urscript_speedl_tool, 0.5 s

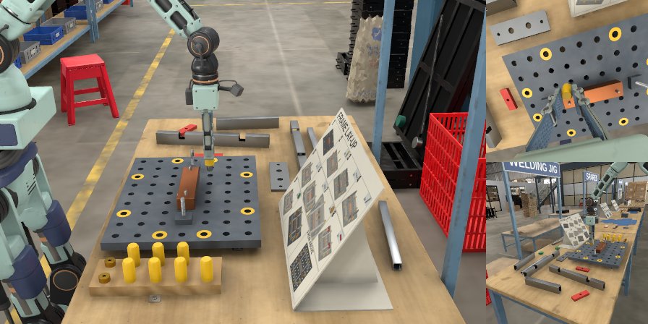R -99 568 1311, 0 100 0, 1 0 -100, 23. Base. Camera 1523, -1 42 91, 100 2 0

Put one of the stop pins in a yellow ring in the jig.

speedl(in_tool([-0.008, -0.229, 0.024, 0.00, 0.00, 0.00]), a=5)
rq_move(234)
set_base([0.000, 0.000, 0.000])
